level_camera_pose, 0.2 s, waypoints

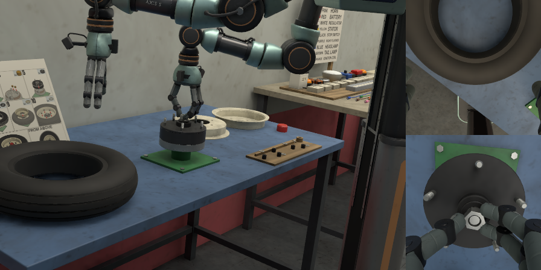R -22 378 1576, 0 100 0, 86 0 -51, 14, tips 0 -17 145, 12 16 146, -12 14 146. L -222 272 1237, 0 100 0, -3 0 100, 126, tips 0 75 145, 12 -74 147, -12 -74 147. Base. Camera 528, 2 27 96, 100 -9 0
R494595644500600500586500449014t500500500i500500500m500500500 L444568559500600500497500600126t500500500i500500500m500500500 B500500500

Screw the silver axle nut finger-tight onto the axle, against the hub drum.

R495595644500600500551500414000t500513495i500490496m500492497 L445568559
